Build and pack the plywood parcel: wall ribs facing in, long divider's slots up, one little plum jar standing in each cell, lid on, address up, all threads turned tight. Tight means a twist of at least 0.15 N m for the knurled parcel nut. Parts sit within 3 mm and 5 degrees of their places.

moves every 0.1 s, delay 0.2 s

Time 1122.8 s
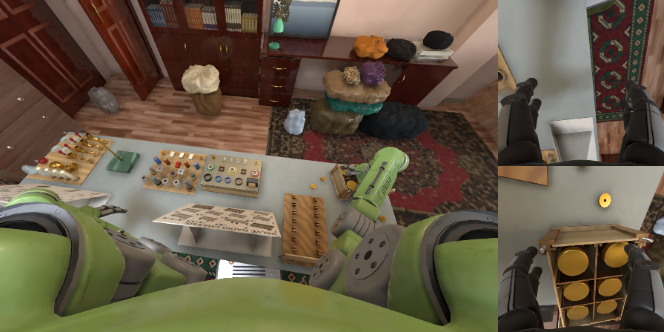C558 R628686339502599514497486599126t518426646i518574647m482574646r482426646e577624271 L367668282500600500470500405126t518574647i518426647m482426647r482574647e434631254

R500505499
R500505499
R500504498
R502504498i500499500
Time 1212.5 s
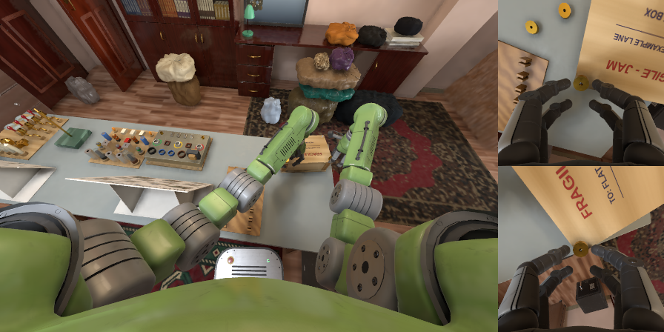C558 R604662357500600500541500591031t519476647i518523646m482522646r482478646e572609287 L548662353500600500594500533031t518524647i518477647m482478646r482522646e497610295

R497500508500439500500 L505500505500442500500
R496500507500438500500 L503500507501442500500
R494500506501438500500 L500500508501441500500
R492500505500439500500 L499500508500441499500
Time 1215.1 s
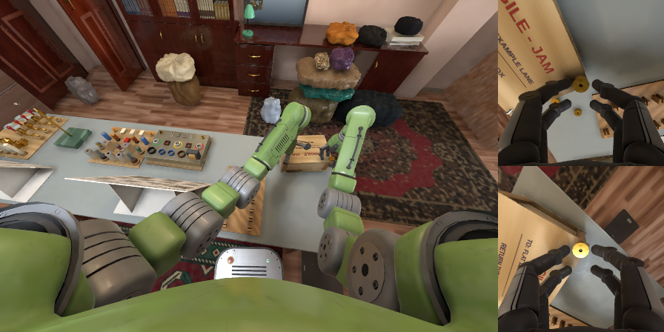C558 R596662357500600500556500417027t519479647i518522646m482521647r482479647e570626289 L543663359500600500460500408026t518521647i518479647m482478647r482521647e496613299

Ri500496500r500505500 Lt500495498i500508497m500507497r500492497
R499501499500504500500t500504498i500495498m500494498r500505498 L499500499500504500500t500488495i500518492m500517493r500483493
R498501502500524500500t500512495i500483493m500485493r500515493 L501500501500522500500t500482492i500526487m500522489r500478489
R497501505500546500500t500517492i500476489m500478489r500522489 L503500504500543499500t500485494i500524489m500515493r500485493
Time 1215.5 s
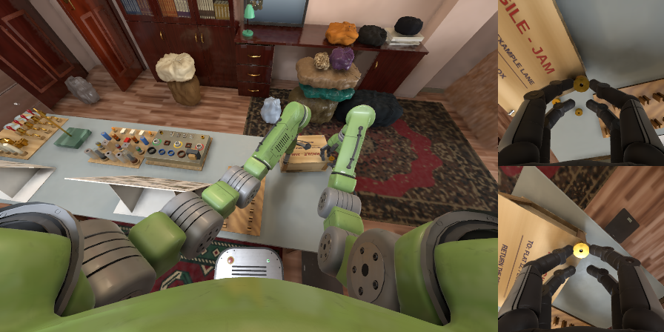C558 R596662357500600500554500416021t519483647i518519647m482515647r482485647e570626289 L543663359500600500458500409020t518518647i518483647m482486645r482513645e496613299

R497500508500559499500t500515493i500479491m500485492r500515492 L505499505500556499500t500485494i500523490m500510496
R499500508500562499500t500515494i500479492m500490496r500510496 L506499504501560500500i500522491m500509497r500491497
R501500508500563500500i500481493m500491497r500509497 L508499502501560500500t500486495i500521492m500508497r500492497
R503499507501563500500t500514495 L508499500500560500500t500487495i500520492m500507497r500493497
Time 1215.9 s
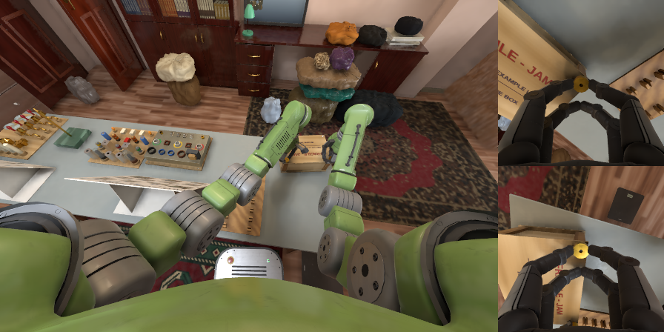C559 R596663359500600500504500400018t518484646i518517646m482505642r482494642e570624290 L544663361500600500420500441018t518517646i518483646m482494642r482505642e497610300

R505500506501563500500i500482493m500492496r500508496 L508500498500560500500t500488495i500519492m500506497r500494497
R506500504500563500500t500513496i500483494m500493497r500507497 L507500496500560500500t500488496i500517493m500505498r500495498
R507500502500563500500t500511496i500485495m500495498r500505498e505490506 L506499494500560499500t500489496i500516494m500504498r500496498
R508500501500563499500t500510496i500487495m500497498r500503498e505491504 L506500493500560499500t500490496i500515494m500503498r500497498e504497498
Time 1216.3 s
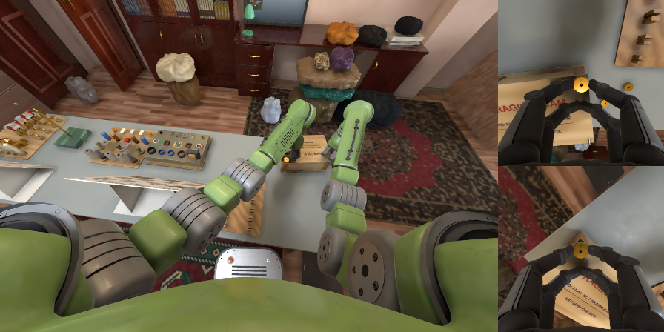C559 R598663363500600500417500444018t518484646i518517646m482506643r482494643e571617292 L548663361500600500405499532018t518517646i518484647m482494643r482506643e500606301

R508500499500563499500t500509496i500489496m500498499r500502499e504492502 L504500491500560500500i500514495m500502499r500497499e503500496
R508500496501563500500t500508497i500490497m500500499r500501500 L502500490500560500500r500498499e502503497
R507500495501562500500i500491497 L501500490500560500500
R506500493500563500500i500490497 L499500490500560500500t500490497
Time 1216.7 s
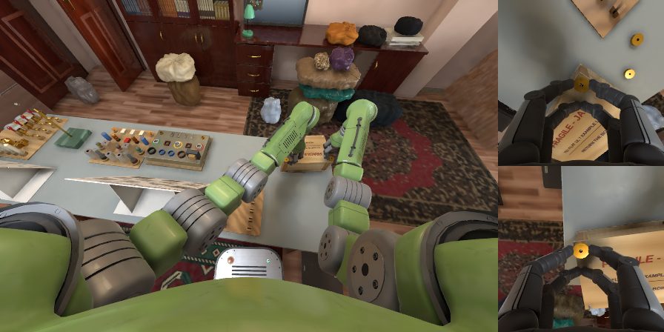C559 R601663363500600499402500519018t518483647i518517646m482506643r482493643e572615293 L550663359500600500453500588018t518517647i518483647m482493643r482506643e500606300

R504500492500563500500m500498499r500502499 L497500490500559500500
R503500491500563500500 L495500491500559500500
R500500490500562500500 L493500492500560500500
R498500489500563500500 L492500493500561500500
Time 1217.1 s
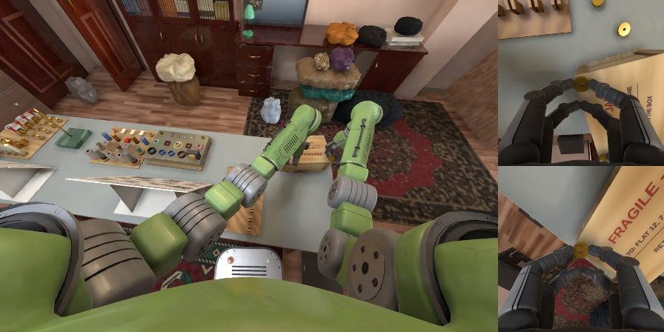C558 R604663361500600500463500593019t518483647i518517646m482507643r482493643e573612290 L551663355500600500544500590018t519517647i518483647m482493643r482506643e499610297

R497500490500563500500e497495492 L491500494500560500500t500492497i500513495m500501500r500499500e498501499
R495500491500563500500e499499497 L490500496500560500500t500493497i501512495m500500501e495500497
R493500492500563500500 L490500498500560500500i501511496r500501500
R491501493500564500500 L490500500500560500500i501511496
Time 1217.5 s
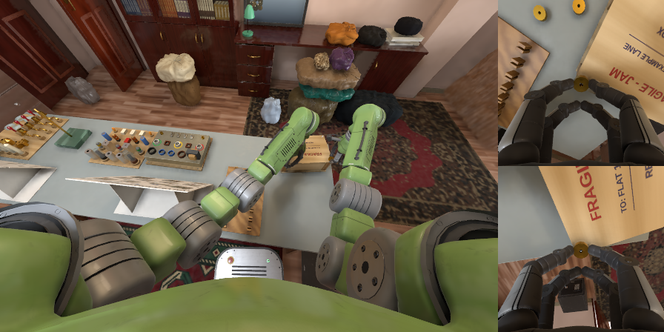C558 R604664357500600500549500587019t518483647i518518646m482507643r482493643e572610286 L548664353500600500597500526018t519517647i518483647m482493643r482507643e497612295

R490501495500563500500 L490500502500560500500i501511496m500500499
R490500497500563500500 L491500504500560500500i501511496r500499500
R490500499500563500500 L493500506500560500500i501512495m500501499
R490500501500559500500 L494500506500557500500t499491497i501513495m500502499r500497499
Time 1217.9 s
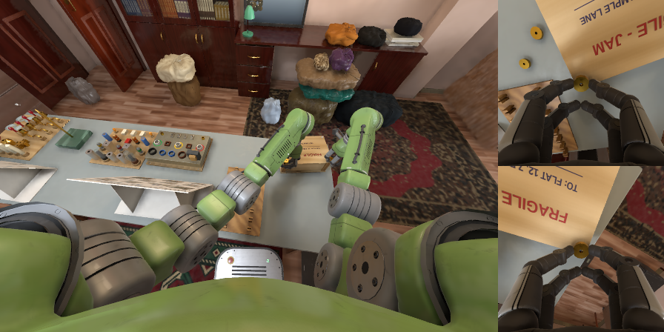C558 R601665355500600500596500526019t518483647i518518646m482507643r482493643e570609284 L544664353500600500588500453019t519517647i518483647m482493644r482508643e495612295

R493500501500538500500i499490497m500498500r500501500 L496500504500537499500i501514495m500503499
R497500500500516500500i499490496 L498500501501515499500i501514495r500497499
Ri499489496m500499500 Li501514495
Rt501507497i498490496r500500499
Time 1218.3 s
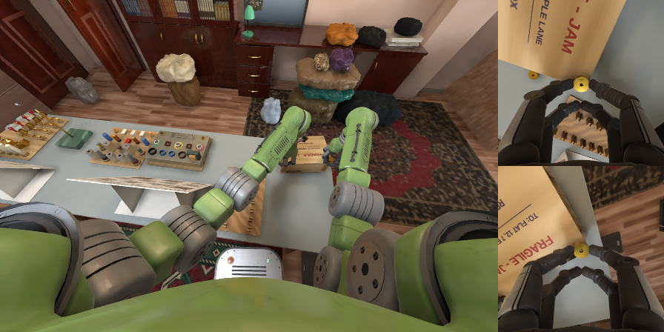C558 R598665355500600500587500451019t518484647i518518647m482507643r482493644e568604283 L542665356500600500533500405018t518518647i518483647m482493643r482507643e494610295

Ri498491497 Li501513495m500502499r500499499
Ri498491497
Rt500508497i498489496r500502499 Lt500492497i501512496m500501500r500499500
Rt500509497i498488496m500497499r500504499 L499499498500500500500
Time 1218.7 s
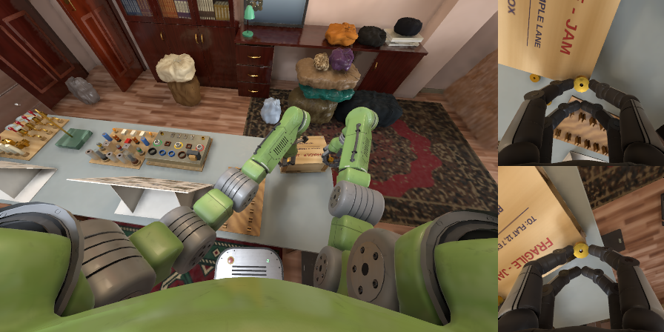C558 R598665355500600500587500450019t519483647i518518646m482507644r482492643e568604283 L542665356500600500532500405018t518517647i518483647m482493643r482507643e494610295

Rt500510496i498487495m500496498
Ri498487495
Rt500509497i498487496
Ri498488496m500497499 Li501512495r500500499
R499500498500499500500t500505498i499494498m500499499r500501499 L499500498500499500500t500496499i501506498m500501500
R499500498500497500500t500500499i500499500m500500501r500501500 L499500498500497500500t500501500i500501500m500500501r500500501
R500500498500494500500t500499500i500501500m500501500r500499500 L499499498500494500500i500499500m500499500r500501500
R501499498500489500500t500499500i500501500m500502500r500498500 L499498497500490500500t500502500i500499500m500498500r500501500
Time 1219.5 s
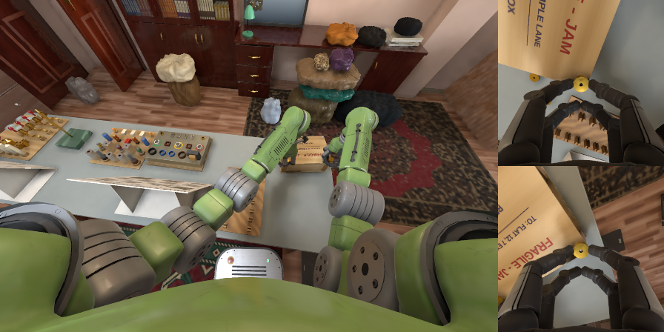C559 R598665355500600500587500451019t518483647i518518646m482507643r482493643e568604283 L542664356500600500533500406019t518517647i518482647m482493643r482507643e494610295

R503498498500476499500t500498500i500502500m500502500r500497500 L500498496500477500500t500502500i500498500m500497500r500502500
R505497498500458499500t500498500i500503500m500503500r500497500 L503498494500459500500t500503500i500498500m500496500r500503501
R507497498500445500500t500494500i500506500m500511502r500489502 L505498493500447500500t500505499i500495499m500490501r500511501
R508498500500439500500t500495500m500512502r500488502 L506498494500442500500t500504500i500496499m500489502r500512502
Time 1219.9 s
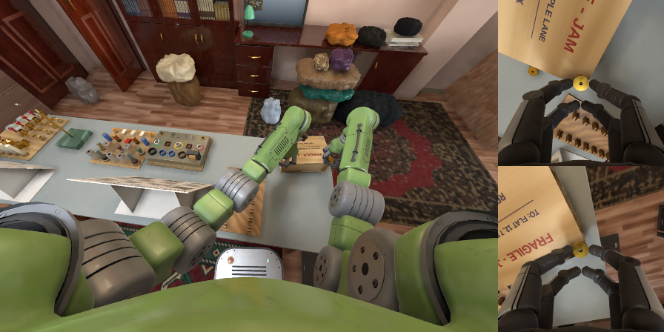C558 R599664355500600500595500467024t519481647i518520647m482508644r482491643e569605283 L543664355500600500549500413024t518520647i518480648m482491644r482508644e494610295

R508500502500438500500t500498500i500502500m500511502r500490502 L507500495500441500500t500501500i500498499m500490502r500511502
R507501504500438500500i500499500r500494502e506509509 L508501497500441500500e503499502
R506500506500438500500 L508500499501441500500m500497501
R504500507500439500500m500502501r500498501 L507501501500441500500m500498501
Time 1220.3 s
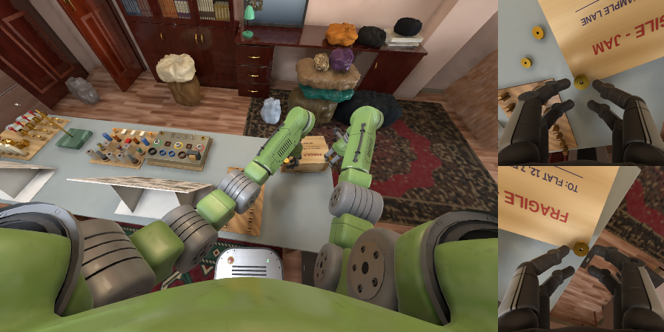C558 R602663355500600500588500547034t519476647i518525647m482520646r482480645e570608285 L545663353500600500596500473032t518524647i518476647m482480646r482520646e496612295

R502499508500439500500 L507499503500441499500r500501500
R500501508500438500500 L506501504500441499500
R498500508500438500500 L505500505500441500500
R496500507500438500500e502508510 L504500506500441500500e505492506
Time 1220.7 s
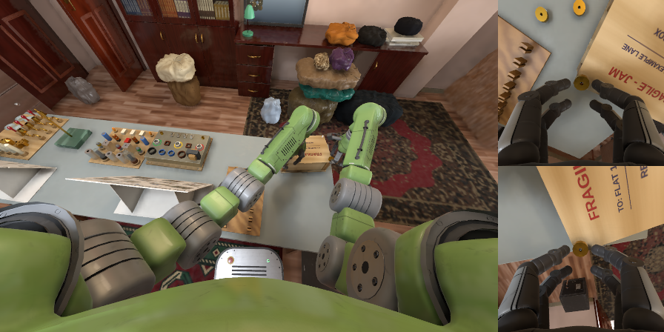C558 R604662359500600500510500600031t519476647i518524647m482523647r482477647e573610289 L549662354500600500578500562031t518523647i518476647m482477647r482523646e498610296

R495500507500439500500 L502500507501441500500
R493501506500439500500 L499501508500441500500
R491499505501439500500 L498499508500441500500
R490500502500438500500 L496500507500441500500
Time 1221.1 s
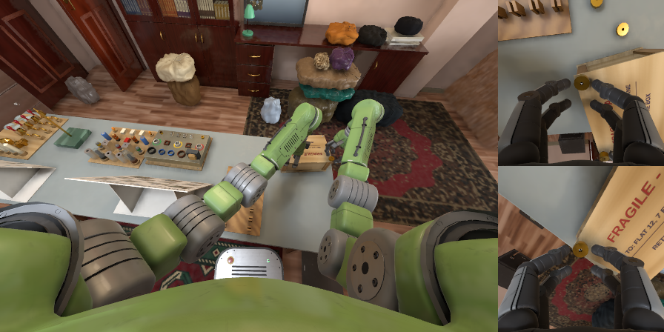C558 R603661362500600500429500571031t519476647i518524647m482523647r482477647e573612292 L551661357500600500506500600031t518523647i518476647m482477647r482523646e500607299

R490500500500438500500 L494500506500441500500
R490500498500438500500 L493500506501441499500
R490500497500439500500 L492500504501441500500
R490501495500439500500 L491500502500441500500
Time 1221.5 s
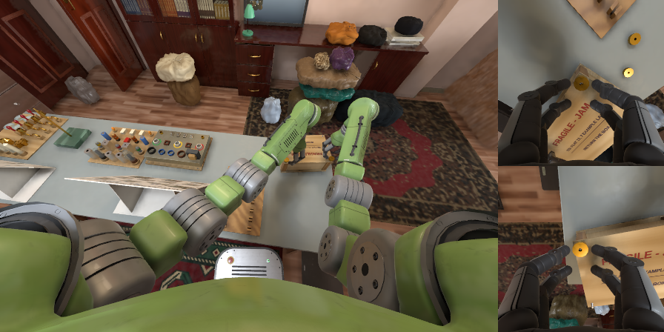C558 R600661363500600500400500491031t519476647i518524647m482523647r482477647e571616293 L550661360500600500430500571031t518523647i518476647m482477647r482523646e500606301

R492500493500439500500 L490500501500441500500
R494501491500438500500 L489501499500441499500
R495501491500438500500 L490501497500441499500
R497504490500439500500 L491500495500442500500
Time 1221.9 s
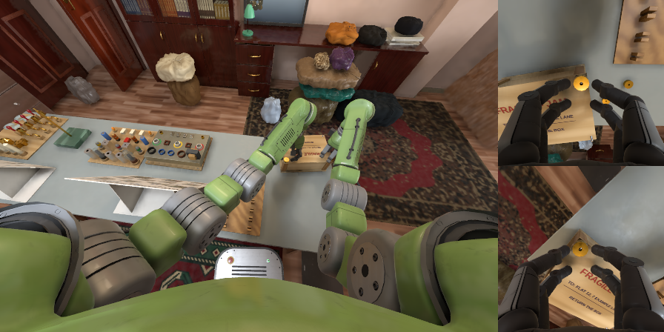C558 R597661362500600500444500417031t519476647i518524647m482523647r482477647e570620291 L546661362500600500400500494031t518523647i518476647m482477647r482523646e498609301

R499504492500452500500 L492501493500442500500
R500503495500476500500 L493504492500441500500
R499501498500493500500 L495506493500453500500
L497503496500476500500
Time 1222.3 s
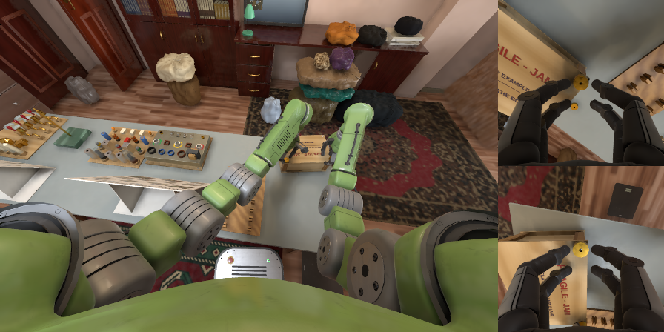C558 R596663359500600500515500401031t519476647i518524647m482523647r482477647e569624289 L543661360500600501437501422031t518523647i518476647m482477647r482523646e496613299

hold
hold
hold
R499500499500501500500t500505500i500495500m500495500r500505500 L499500500500502500500t500495500i500505500m500505500r500496500
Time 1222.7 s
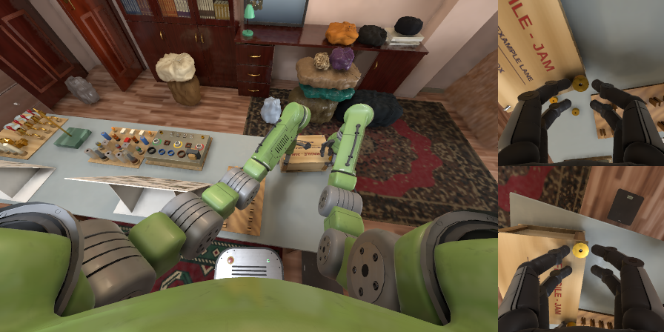C558 R596663358500600500517500401031t519476647i518524647m482523647r482477647e569624289 L542662359500600500465500406031t518523647i518476647m482477647r482523646e495614298

R499500499500502500500
Rt500505500i500495500m500494500r500505500 Lt500495500i500505500m500506500r500496500
Rt500505500i500495500m500494500r500505500 L499501499500501500500t500495500i500505500m500506500r500496500
Rt500501500i500495500m500494500r500505500 Lt500499500i500505500m500506500r500496500
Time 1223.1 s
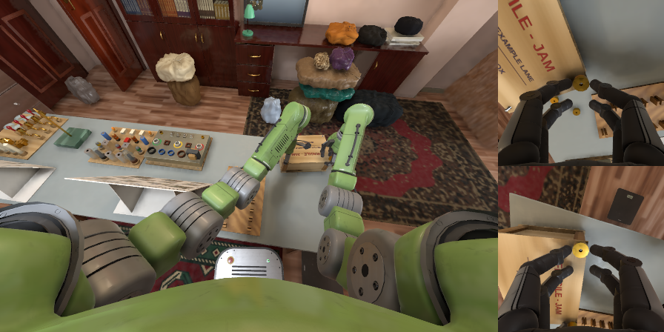C558 R596663358500600500516500401024t519480647i518520647m482520647r482480647e569624289 L542662359500600500463500407024t518520647i518480647m482480647r482521646e495614298

Ri500500499m500494500r500505500 Li500500499m500506500r500496501
Rm500494500r500506500 Li500499499m500506499r500496500
Rt500507498i500492498m500494498r500506498 Lr500495500
Rt500516494i500479492m500483491r500517491 Lm500502500r500495500
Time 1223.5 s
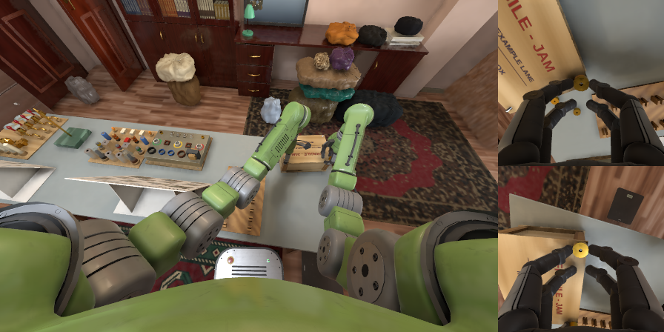C558 R596663358500600500515500401022t519481647i518518647m482513647r482486647e569624289 L542662359500600500463500407022t518519647i518481647m482487647r482516647e495614299

R499500500500504500500t500523489i500468485m500474484r500526484 L500500500500503500500t500494498i500507498m500506498r500493498
R499500503500524500500t500525488i500465482m500475484r500525485 L501500502500522500500t500485494i500520492m500518491r500482491
R500500506501546500500t500525488 L503500504500543500500t500477489i500531485m500528483r500473483
R501500508501558499500 L505500505500556499500t500476488i500531484m500526483r500475484
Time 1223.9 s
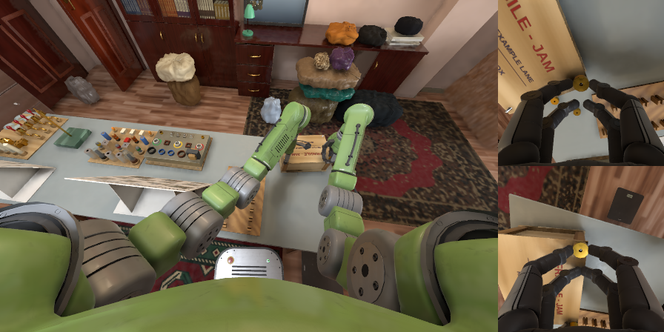C558 R596663359500600500513500401018t518483647i518517646m482505643r482494643e569623289 L542662359500600500461500408021t518518647i518481646m482491646r482510646e496614299

R503500507500561500500i500466482 L507500504500559499500i500532484m500526484r500475485
R505500506500562500500 L508500503500559500500
R507500505500563500500 L508499501500560500500
R507500503500562500500 L508499498500559499500
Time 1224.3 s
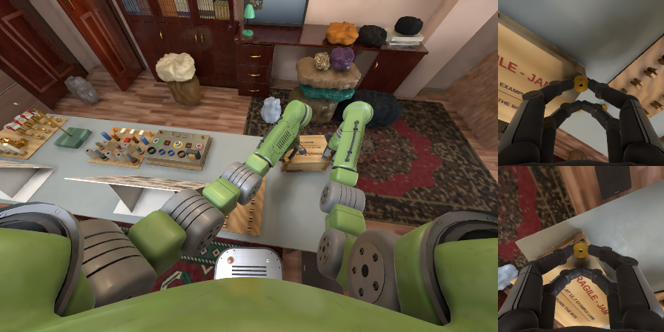C559 R597663362500600500444500417017t518484647i518516646m482505643r482495643e570619291 L545663361500600500411500454017t518516646i518483645m482496644r482506644e497610300

R508500501500563500500 L508500497501559499500
R508500498500563499500 L507500495501559500500
R508500496500562499500 L506499493500559500500
R507500495501562500500e504502500 L505500491500560500500e503493501
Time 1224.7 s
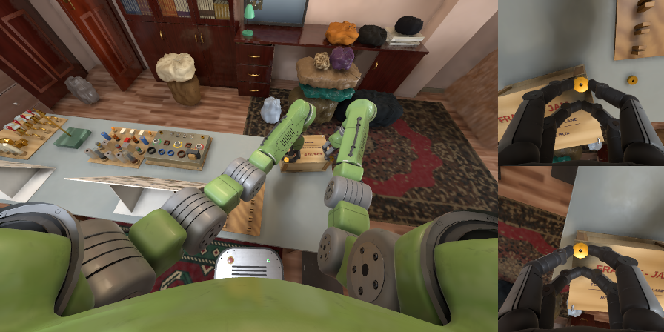C559 R600663363500600500400500504017t518484647i518516646m482505643r482495643e572613292 L549663361500600500411500546017t518516646i518483646m482496644r482506644e500606301

R506500493501562500500 L503500490500560500500
R505500492500562500500 L501500490500559500500
R503500491500563500500 L499500490500559500500
R501500490500563500500 L497500490500559500500
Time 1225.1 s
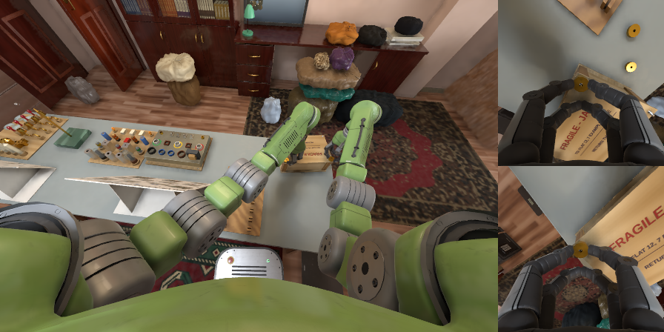C559 R603663362500600500431500572017t518484647i518516646m482505643r482495643e573614291 L551663359500600500466500594017t518516646i518483646m482496644r482506644e500606299

R499500490500562500500 L496500490500559500500
R497500490500562500500 L494500491500560500500
R495500491500559500500 L492500492500560500500
R496500494500539500500e498498497 L491500494500559500500
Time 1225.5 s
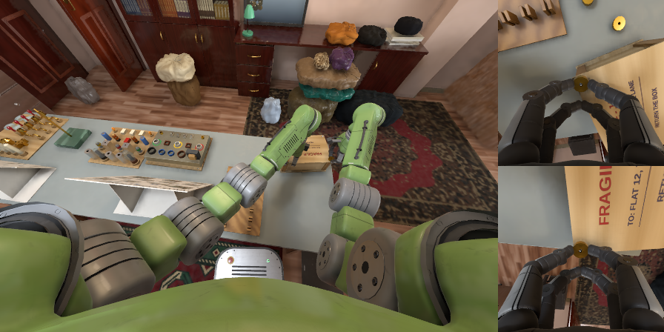C558 R604663358500600500523500597017t518484647i518516646m482505643r482495643e572610287 L550663355500600500556500583017t518516646i518483646m482496644r482506644e499608296

L490500496500559500500
L490500498500560500500
L490500499500555500500
L493500500500536500500
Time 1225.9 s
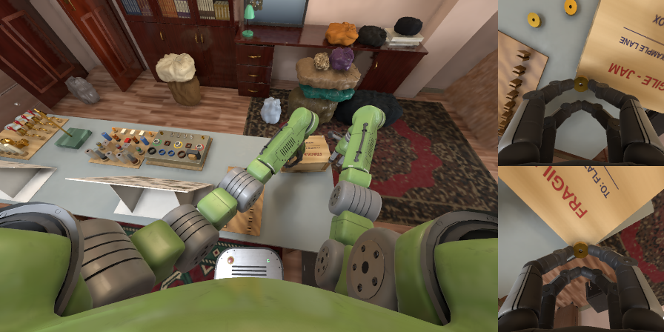C558 R604664356500600500563500578017t517484647i518516646m482505643r482495643e571610286 L547664353500600500599500513017t519516646i518483646m482496644r482506644e496608294

Rt501524488i499465481 L497500500500515500500
hold
hold
R498500499500507500500 L496500500500518500500
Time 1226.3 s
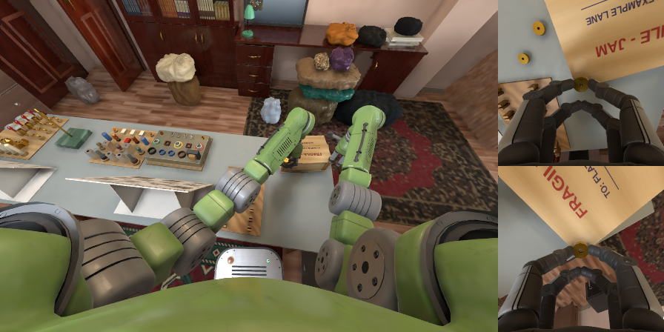C558 R604664356500600500563500578017t517484647i518516646m482505643r482495643e571610286 L545664353500600500596500471017t519516646i518483646m482496644r482506644e495608294

R498500498500512500500 L494500501500534500500
R498500498500510500500i499465481 L495500501500528500500
Ri499465481
Ri498465481
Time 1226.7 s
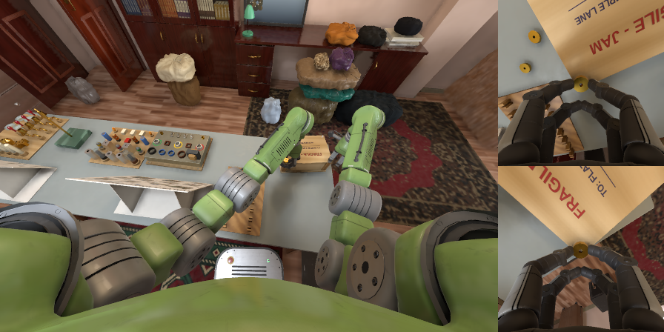C558 R603664356500600500568500573017t517483647i518516646m482505643r482495643e571609286 L544664354500600500586500450017t519516646i518483646m482496644r482506644e495607294

Ri498465481 Li501532483
Ri498465481 L499500499501502500500
Ri498465481 L498500500501507500500i501532483
Ri498465481 L498500500500511500500i501532483
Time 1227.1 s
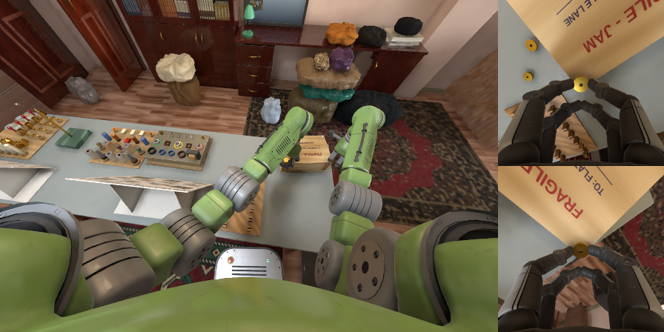C558 R603664356500600500571500571017t517483647i518516646m482505643r482495643e571609286 L544664354500600500581500442017t520516646i518483646m482496644r482506644e494607294

Ri498465481 L498500500500509500500i502532483
Ri498465481 Li502532483
Ri497465481 Li502532483
Ri497465481 Li502532483
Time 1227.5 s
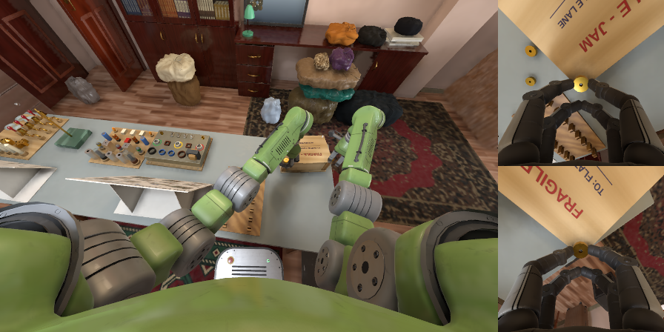C558 R603664356500600500571500571017t517483646i518516646m482505643r482495643e571609286 L544664354500600500575500434017t520516646i518483646m482496644r482506644e494606294

R499500499500500500500t501518492i498473487m500482490r500518490 L499500499500500499500t499482493i502525489m500520489r500481490
R500500500500495500500t501506498i499490497m500493497r500506497 L500500499500495499500t500494498i501509497m500507497r500493497
R500500501500490500500t500499500i500501500m500501500r500499500 L500500498500490500500t500501500i500499500m500499500r500501500
R500500501500488500500t500499500m500501500r500499500 L501500498500489500500
R500500500500490500500t500499500i500502500m500502500r500499500 L500500498500490500500t500501500i500498500m500499500r500501500
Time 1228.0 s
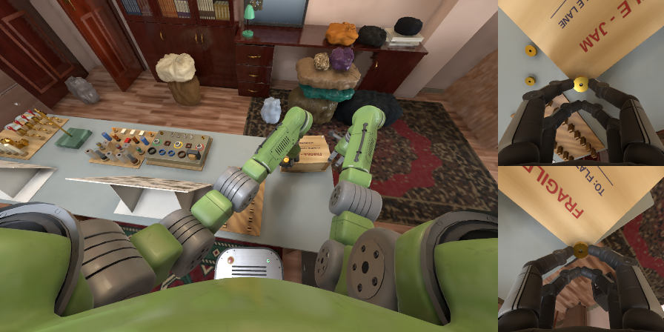C558 R604664356500600500567500574019t517482647i518517647m482505643r482494643e572609286 L544663354500600500578500438019t520517647i518482646m482496644r482507644e494607294

R500499500501493499500t500498500i500502500m500502500r500498500 L500500498500494500500t500502500i500498500m500498500r500502500
R499498499t500495500i500505500m500507501r500493501 L499498498500497500500t500506499i500495499m500493500r500507500
R498493499500499500500t501490499i500509500m500516502r500484502 L499493499500498500500t499510499i500491500m500482501r500515501
R499487499t501493499i500507500m500516502r500484502 L499487499t499507500i500493501m500482502r500515502
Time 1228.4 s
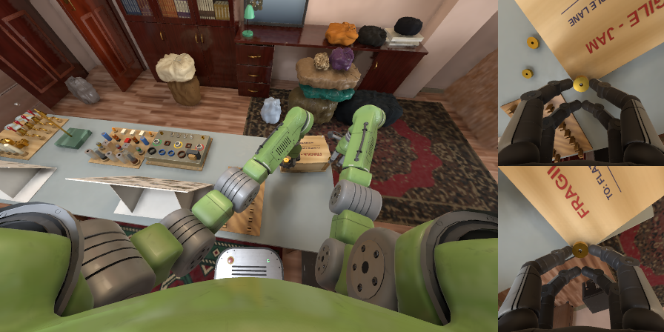C558 R604663357500600500557500582024t517480647i518519647m482508644r482492644e571610286 L544663354500600500585500448024t520520647i518480646m482493644r482510644e494607294

R499483499t501497500m500512502r500488502 L499483499t499503501i500497501r500511502
R499483498m500506501 L499483499m500493501r500506501
R499486499 L499487499
R499491499t500501500m500502500r500498500 L499491499
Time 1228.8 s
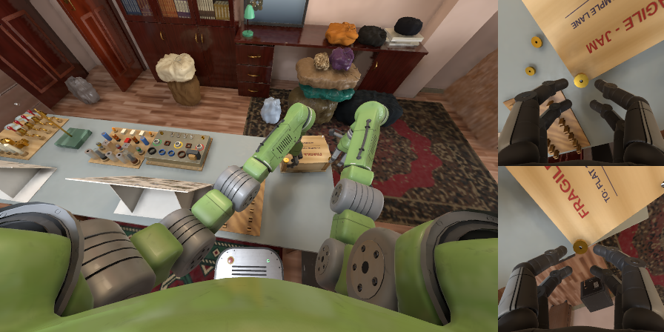C558 R604659357500600500556500583039t518472646i518527647m482523646r482476646e572608287 L544659354500600500586500449039t519528646i518473647m482476646r482524646e495605294

R499496499
hold
hold
hold
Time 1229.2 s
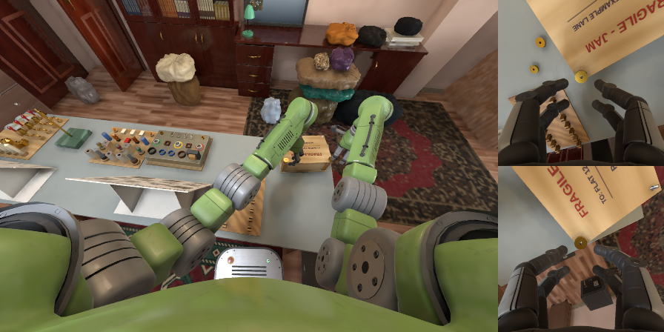C558 R604655357500600500557500582039t518473647i518527647m482526647r482473646e572605287 L544654354500600500586500449038t519527647i518473647m482474646r482527646e495603295

B501500500
R499500499 B507504500
L499500499 B519509500
B531515500
B538518500
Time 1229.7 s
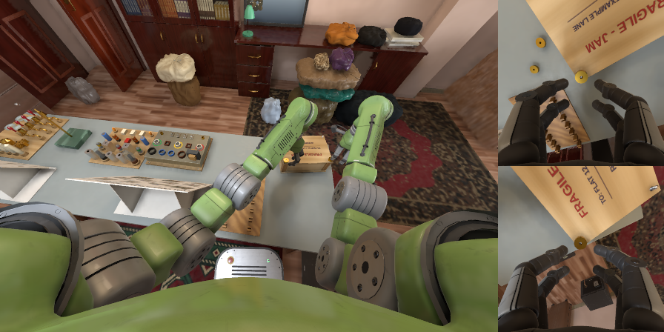C558 R604654357500600500557500582038t518473647i518527647m482527647r482473646e571605288 L544654354500600500586500449038t519527647i518473647m482474646r482527646e494603295

B537518500
B531515500
B518509500
hold
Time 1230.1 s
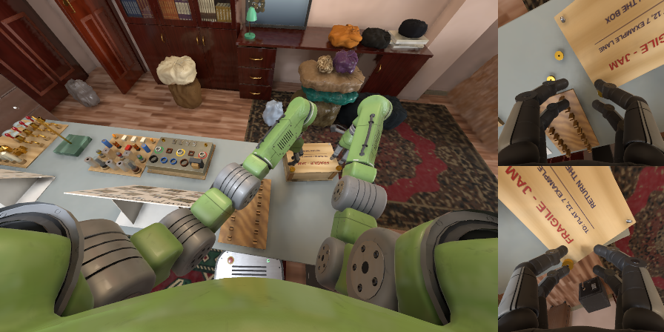C559 R604655356500600499556500583038t518473647i518527647m482527647r482473646e572605287 L544655353500600499586500449038t519527647i518473647m482474646r482527646e495603294

hold
hold
hold
hold
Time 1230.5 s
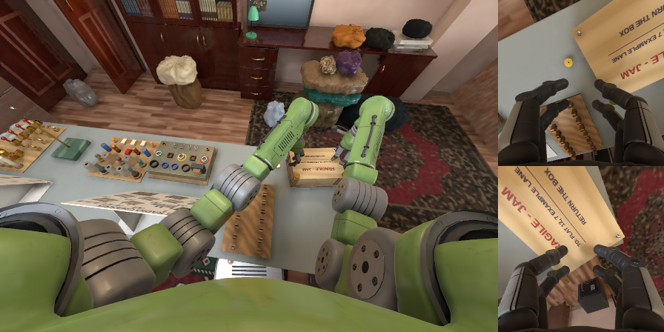C558 R604654356500600500557500582038t518473647i518527647m482527647r482473646e572605287 L545654353500600500586500449038t519527647i518473647m482473646r482527646e495603294

hold
hold
hold
hold
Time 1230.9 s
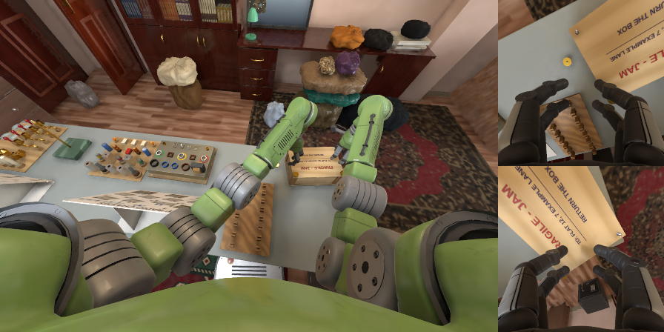C559 R604655357500600500557500583038t518473647i518527647m482527647r482473646e572605287 L544655354500600500586500449038t519527647i518473647m482473646r482527646e495603294

hold
R483501500500487500500 L483497507500497500500
R465502502500472500500 L466494517500493500500
R449502501500459500500 L450490524500489500500
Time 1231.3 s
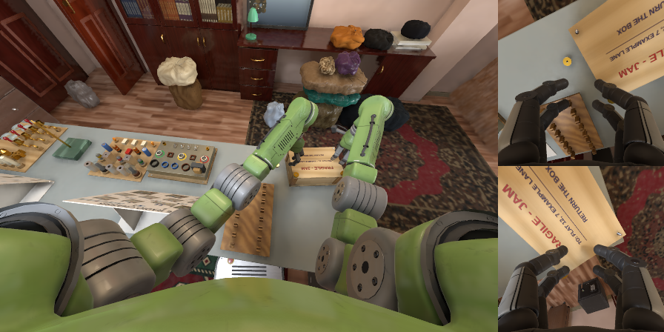C558 R604654357500600500556500583038t518473647i518527647m482527647r482473646e571605287 L544654354500600500586500449038t519527647i518473647m482473646r482527646e494603295

R441502500500451500500 L442488527500487500500
R437501500500447500500 L439486528500486500500
R437502500500446500500 L439486528500487500500
R437502500500446500500 L440487528500487500500
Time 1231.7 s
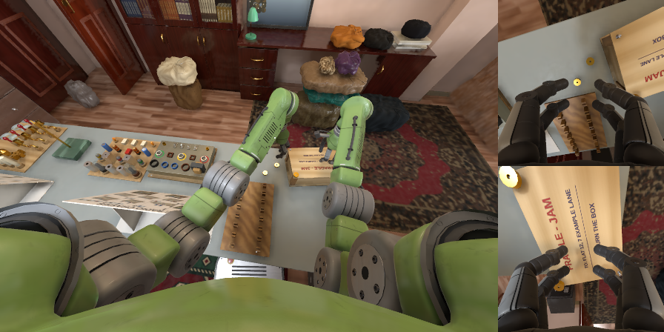C559 R583655357500600500498500600038t518473647i518527647m482527647r482473646e562609283 L524650364500600500593500463038t519527647i518473647m482473646r482527646e484602299

R437502501499446501500 L440487529500487501500
R437503501499446501500 L439487530500486501500
R436503501500446501500 L439487530500486500500
R437504500500446500500 L439487529500487500500
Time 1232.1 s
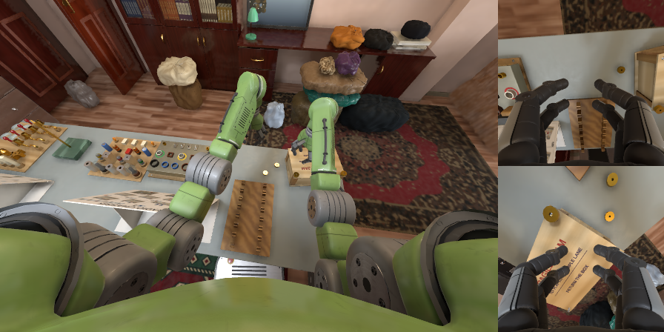C558 R557656358500600500429500570038t518473647i518527647m482527647r482473646e553612283 L499644376500600500598500481038t519527647i518473647m482473646r482527646e473598306

R439506500500448500500 L440486528500487501500
R448515500500456501500 L444487526501487501500
R459526500500466501500 L450489523501489501500
R476540499500479501500 L465492516501492500500
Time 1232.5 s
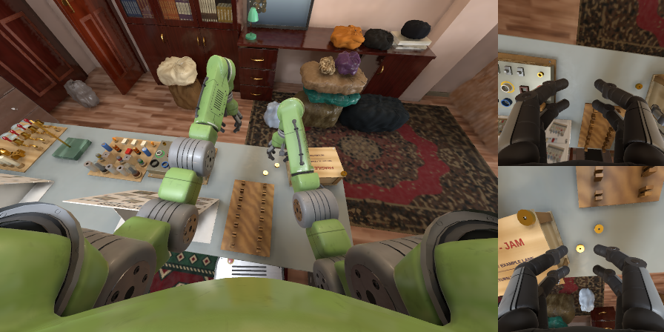C558 R532658358501600500400501502038t518473647i518527647m482527647r482473646e544616284 L475638389500600499600500501038t519527647i518473647m482473646r482527646e463590315

R490549499500490501500 L480495509501496500500
R499547499 L493498502
R501538499
R502524499 L501500498
